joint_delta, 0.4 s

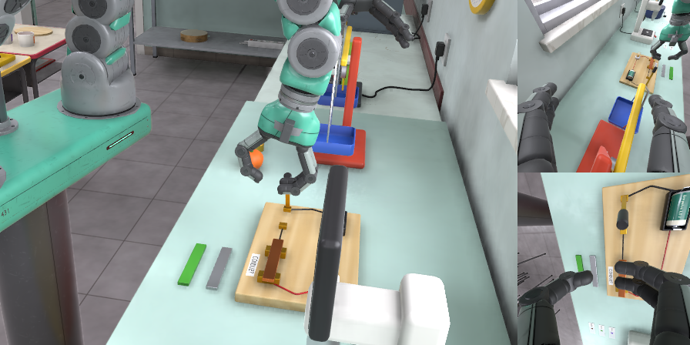R joints -6 12 -11 19 18 27 0, 564 -44 124, -22 -5 -97, 95 20 -22, 27, tips 0 -22 130, 12 22 131, -12 22 131. L joints 13 7 26 20 7 23 -6, 624 356 283, 48 -65 -58, -82 -58 -2, 126, tips 0 75 145, 12 -74 147, -12 -74 147. Camera 843 -834 574, -31 83 -45, 93 38 5

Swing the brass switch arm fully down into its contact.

R471504490487524518552501t500500500i500500500m500500500
